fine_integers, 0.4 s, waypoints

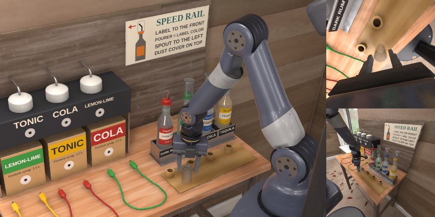R 410 -2 66, 1 0 -100, -81 -59 -1, 46. Base. Camera -289 1112 1125, 50 -68 -53, -79 -61 5
41047,-244,6623,-27980,14249,-126,4614,0,0,0

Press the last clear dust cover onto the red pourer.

41038,-212,4878,-27966,14245,-162,4613,-18,-1,4
